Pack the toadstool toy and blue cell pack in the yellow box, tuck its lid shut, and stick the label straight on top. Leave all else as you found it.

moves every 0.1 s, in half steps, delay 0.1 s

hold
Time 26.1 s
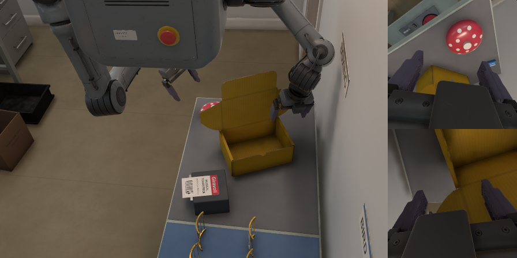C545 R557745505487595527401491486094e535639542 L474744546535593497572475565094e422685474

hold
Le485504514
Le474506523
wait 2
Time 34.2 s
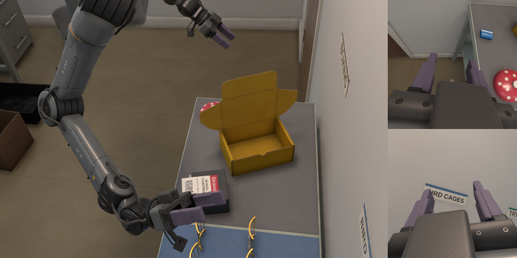C545 R496674375584450478454456423068e398673455 L517736604571565472463500407051e407650642

R549570618507438541500
R544570619505438542497
R540572619505438542500
R537572619505440542500
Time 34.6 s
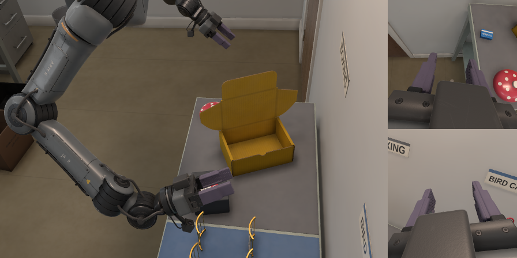C545 R506688401595477519507455411065e388661437 L517736604571565472463500407051e406650642

R531576620503440543500
R524578620500440545496
R517580617497442547500
R511582614493442549500
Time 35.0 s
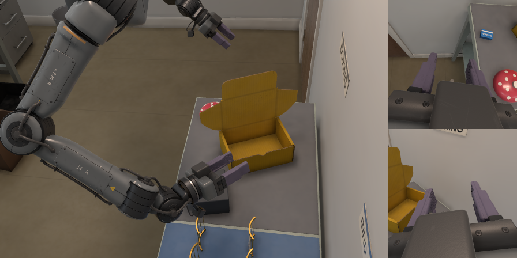C545 R511703425584501554551466421061e395654415 L517736604571565472463500407051e406650642

R502586612487442551500
R497586608482444549496
R491586602475446547500
R490586596469446541496e626534486
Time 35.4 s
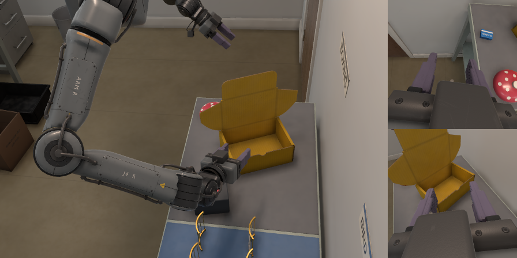C545 R512721450548531582588487453057e416653398 L517736604571564472463500407051e406650641

R489584595464446532500e627550514
R491578598460444523496e629554532
R495570589461448510500
R498556575467454497497
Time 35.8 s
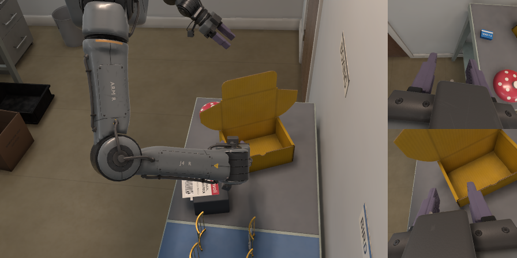C545 R509741473499562579600504498049e444663400 L517736604571564472463500407051e406650641

R491546553476462492500
R488536534485472491500
R491520515492486495500
R496506505
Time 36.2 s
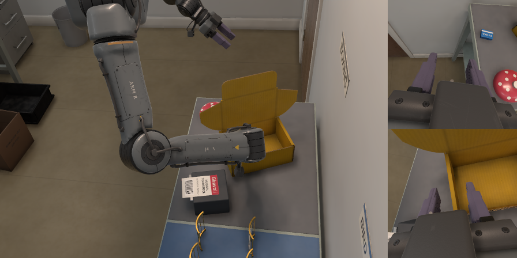C545 R507750483485573566598501522046e458669408 L517736604571564472463500407051e406650642

hold
R500500500500500500500
R500502500
R499520506
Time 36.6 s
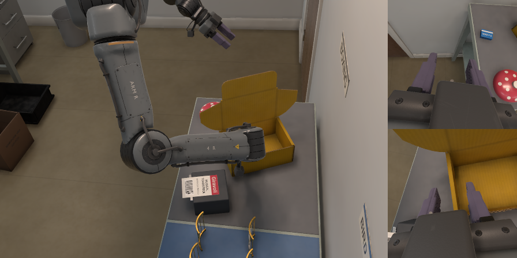C545 R507751484484574565597500523046e458669408 L517736604571565472463500407051e406650642

R498542511
R498554515
R500556514
R498546511
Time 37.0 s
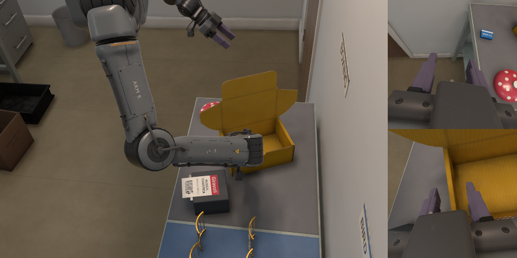C545 R507758486484574565597500523046e460672412 L517736604571565472463500407051e406650642

R498534508499500498464
R498520504
R499508503
hold
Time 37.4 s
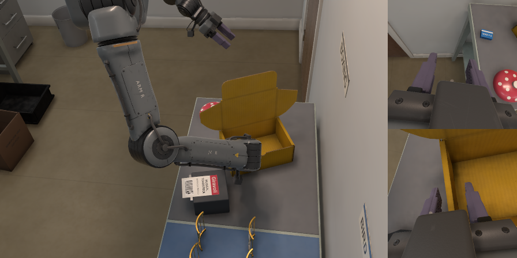C545 R506766488484574565597500523035e461674417 L517736604571565472463500407051e406650642

hold
hold
hold
R500500500500500500496
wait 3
Re516488488
Re527480478
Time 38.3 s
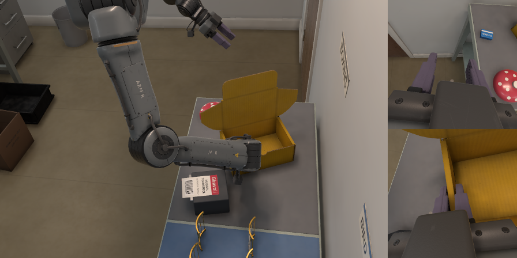C545 R506766488484574565597500523013e461674417 L517736604571564472463500407051e406650642

R502500499e527478478
Re532474472
Re531476478
R498498501e520482483
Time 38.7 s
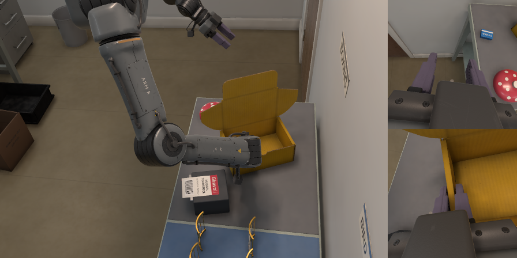C545 R506766488484574565597500523013e467669412 L517736604571565472463500407051e407650641

R496488509500510500500e495488482
R495480522500522500500
R489486538500534500500
R490494551502546499500
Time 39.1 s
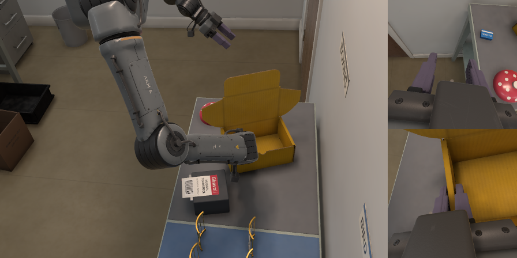C545 R506764490489575566599500515013e466667408 L517736604571564472463500407051e407650641

R493498556502552499500
R498498556502552499500
R505498556501552497500
R508500554499552498500
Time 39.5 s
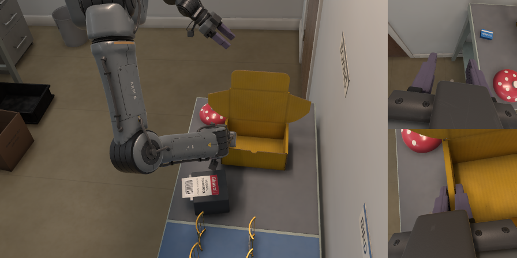C545 R504763502514574566598501479013e451671410 L517736604571565472463500407051e407650641

R511500552500552500500
R517500549500552500500
R521500548499552498500
R523500547499552498500
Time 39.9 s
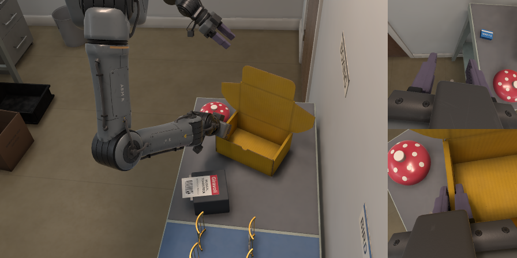C545 R506763512535574557585501447013e438677420 L517736604571565472463500407051e407650641

R526500545500552500500
R530500540500552500500
R532500536498552501500
R535500532498552501500
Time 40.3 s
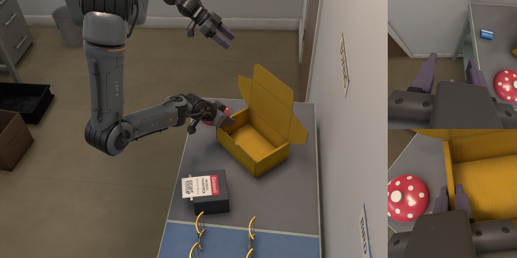C545 R511763521555574539557501418013e429683440 L517736604571565472463500407051e407650641

R538500530499552498500
R539500525499550498500
R539500520500546500500
R533502515498540501500e535494589
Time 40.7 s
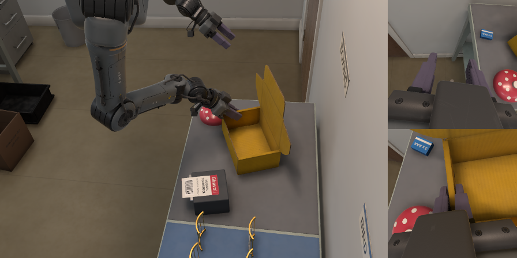C545 R518764528565574515521501402013e429685465 L517736604571565472463500407051e407650641

R520510509498526501500e534496554
R510516505500512500523e527500523
R503514501e518502503
R500506500500500500500e511502495
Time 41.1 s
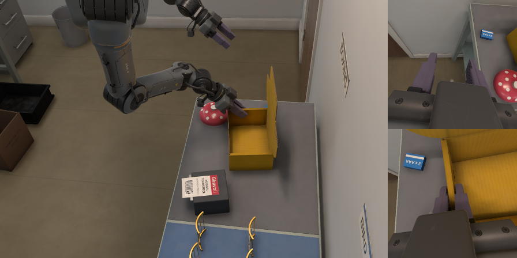C545 R524765531567574498496500400013e436684478 L517736604571564472463500407051e406650641

hold
hold
hold
hold
hold
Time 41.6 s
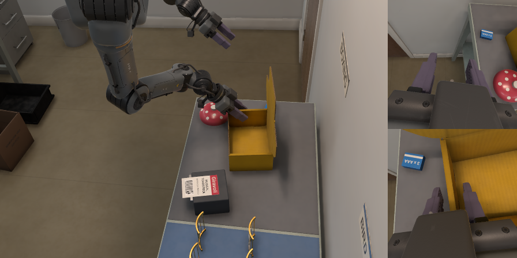C545 R524766531567574497495500400036e437685477 L517736604571565472463500407051e407650641

R494476499
R484450501500498500500
R461448510499484498500
R439460520500466496506
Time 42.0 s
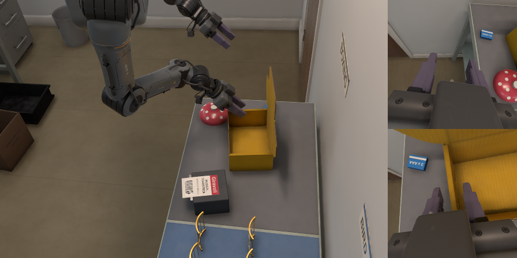C545 R522759531567574499498501400036e434685475 L517736604571564472463500407051e407650641

R413482527500446493500
R395502533502432492507e470496384
R393512532503432493500e486492388
R401514527505440492500e496490408
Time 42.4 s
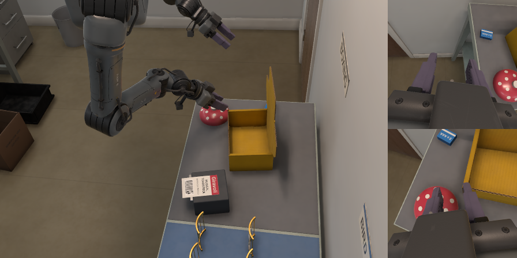C545 R502756537565571527539500408040e426685457 L517736604571565472463500407051e407650641

R423514520504454495500
R446514513503470498500
R475510506502484499500
R491504501
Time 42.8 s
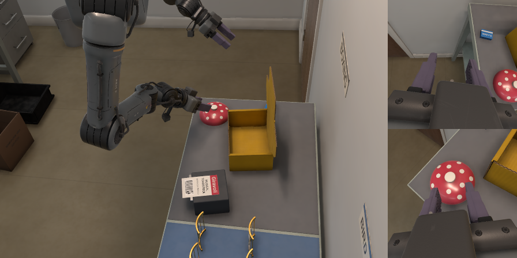C545 R487759541556568547564500423043e425683442 L517736604571564472463500407051e407650641

hold
hold
R517516515
R533530529
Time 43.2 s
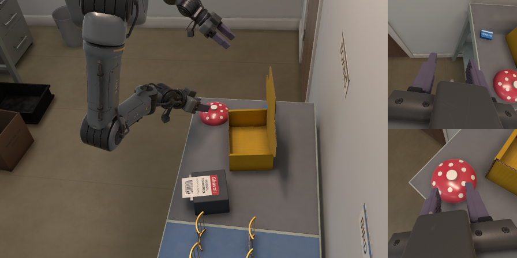C545 R487760541555568547565500424043e426683441 L517736604571564472463500407051e407650641

R543534539
R541534535
R533528526
R522520517500500500474
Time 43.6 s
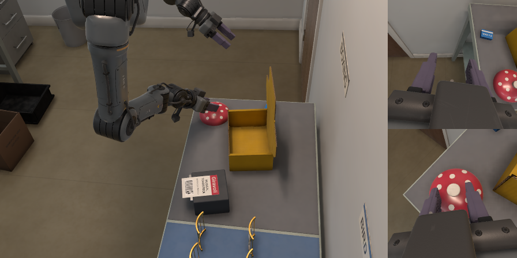C545 R496767549556568547565500424043e432685451 L517736604571565472463500407051e406650641

R513512509
R505504504
hold
R500500500
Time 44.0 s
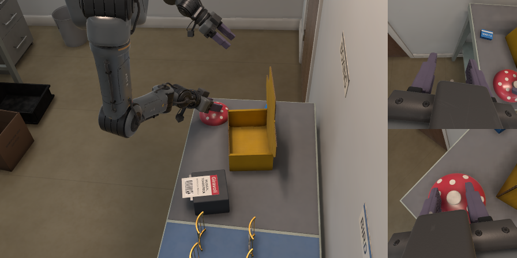C545 R498769551556568547565500424041e434686455 L517736604571564472463500407051e406650641

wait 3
R500500500500500500492
hold
hold
R496478493
R490454480500502500500
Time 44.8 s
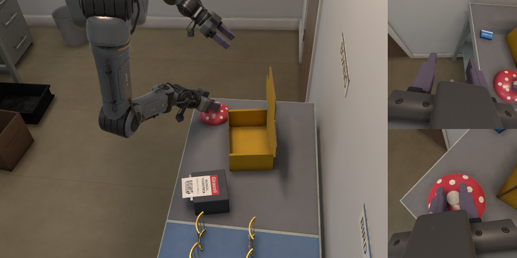C545 R498769551556568547565500424024e434686455 L517736604571564472463500407051e407650641

R478448450500504500500
R468452423500504500500
R468450409500506500500e467474407
R479446407502508499500
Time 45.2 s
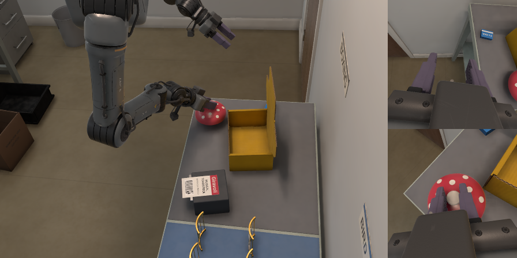C545 R494759540556569546563500422024e428683442 L517736604571564472463500407051e407650642

R498442411501510497500
R515440415499510498500
R545442425500510500500
R569450437500512500500
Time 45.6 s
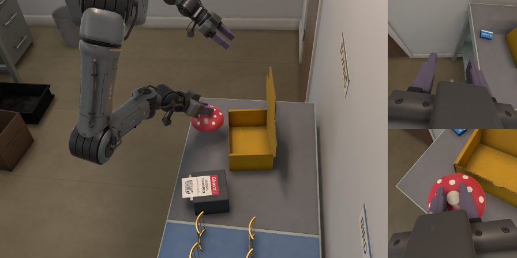C545 R492748523559568543559500419024e423676424 L517736604571565472463500407051e407650642

R593468460500512500500
R603490483500512500500
R603508499502510499500e555524527
R592520511500508500500e555526534
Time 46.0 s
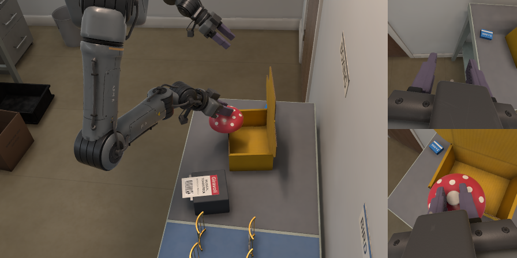C545 R511739511563569537550500414024e430676420 L517736604571564472463500407051e406650642

R570520510500506500500
R546514509500504500500
R521506503
R506502501
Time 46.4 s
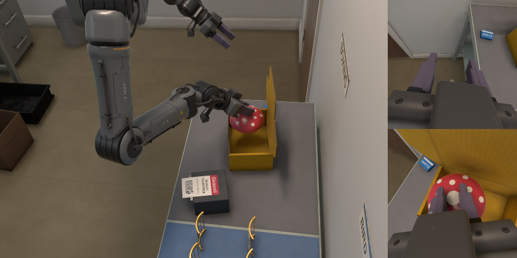C545 R527743514565568534546500411024e439680426 L517736604571564472463500407051e406650641

R500500500
hold
R500502500
R502524499
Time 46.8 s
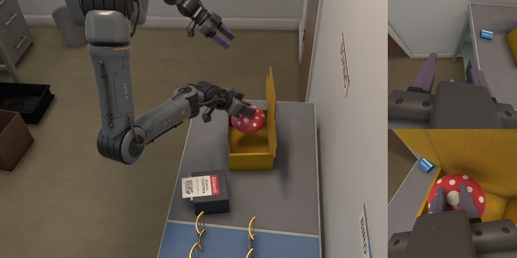C545 R528744514565568534546500411024e440681427 L517736604571565472463500407051e406650641

R502550499
R503564501
R503570501
R502568499
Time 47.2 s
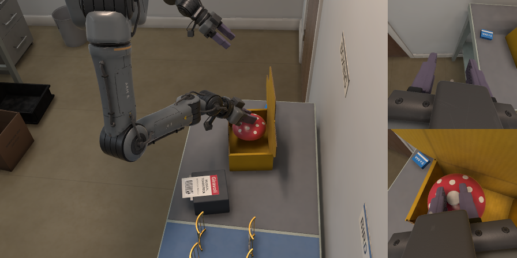C545 R529755514565568534546500411024e441682430 L517736604571565472463500407051e406650642

R500562500
R500546500
R500530500500500500516
R499516498
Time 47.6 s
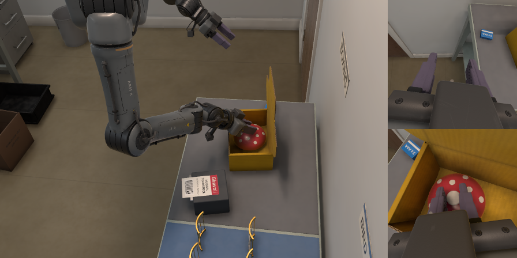C545 R529767514565568534546500411024e443684436 L517736604571565472463500407051e406650641

R500506500
R500502500
hold
hold
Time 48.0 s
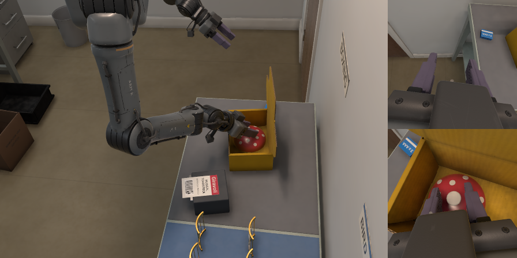C545 R529769514565568534546500411040e443684437 L517736604571564472463500407051e406650641

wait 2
R496474498 L509514480501500502503
R489446490e486488464 L520530457500502504510
R485434462500502500500e480478442 L530546431502502506500
R485434436499502498504 L537556420503502508518
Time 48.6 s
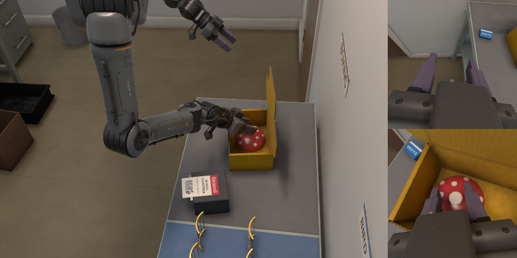C545 R528763513565568534546500411040e441683433 L519739600570566472463500407051e409654639

R486448410501502497500 L540560411504502510500
R488462392501504497506 L542562409504502510506
R489468382501504497500 L543564407504502510500
R487470383503504498503 L539562409505502508500
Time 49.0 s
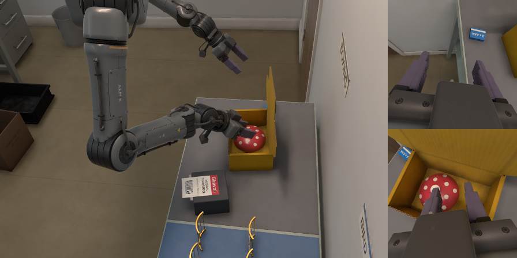C545 R525751494566567532544500410046e436674415 L529752581565571472461500408075e419670627

R486470384503504498500e490426414 L536556415505502508500
R484470385501504497500e495420418 L534550426503502508500
R484470385501504497500 L527538445502502506500
R485470386501504497500 L517526463503502505500
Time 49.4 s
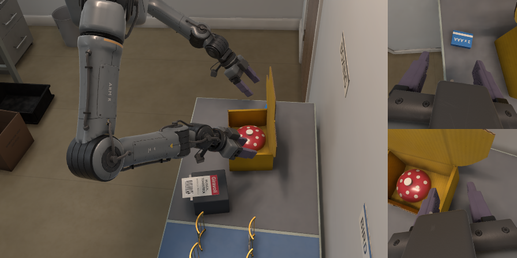C545 R522744468568566531541500409049e434658396 L537765563560575473460500408075e432681611

R486472395 L507514481
R489476408501502497500
R491482430
R493488452500502500500
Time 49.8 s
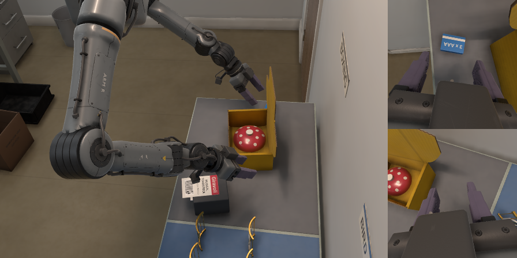C545 R520738445570565530539500408049e435640384 L540769557558577474459500409075e436683607

R497494476500502500500
R500498493
hold
hold
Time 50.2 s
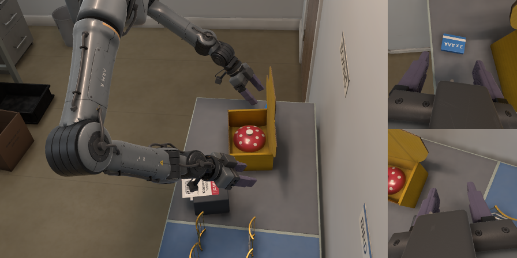C545 R519736439571564529538500408049e436634381 L540769558558577474459500409075e436683607

L520514490
L539530483
L551534475
L549534476
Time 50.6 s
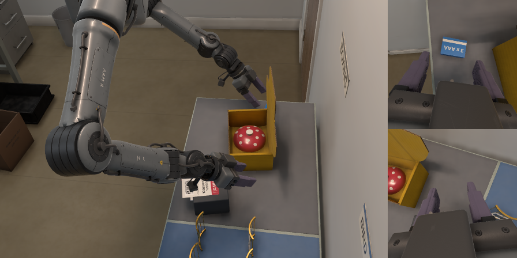C545 R519736439571564529538500408049e436635381 L544772556559577474459500409075e441684604

L538528481
L526520486500500500469
L513512494
L506504498
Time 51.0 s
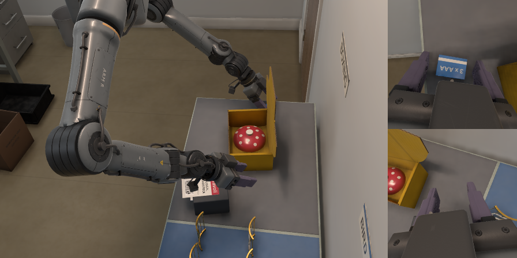C545 R519736439571564529538500408049e436635381 L553778552559577474459500409075e451686597

hold
L500500500
hold
hold
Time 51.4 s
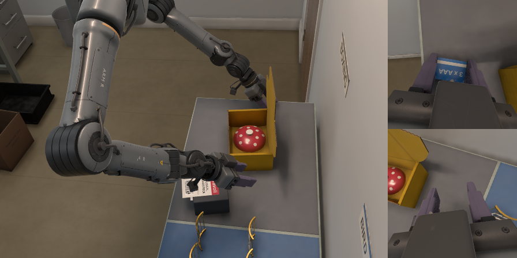C545 R519736439571564529538500408049e436635381 L553779552559577474459500409049e452686596

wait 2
L493478500500502500500
L484456501500504500500
L454452503500508500500
L427454501500514500500
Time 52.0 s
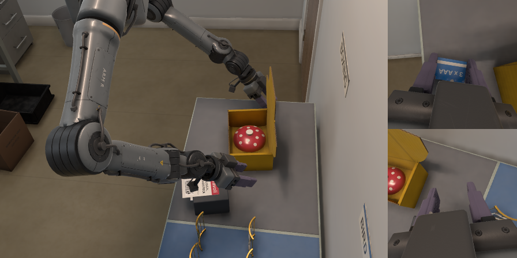C545 R519736439571564529538500408049e436635381 L552774552558577473458500409049e449685599

L411454497500518500500
L410452496499522498500
L409452487497524499500
L411450476498526501500
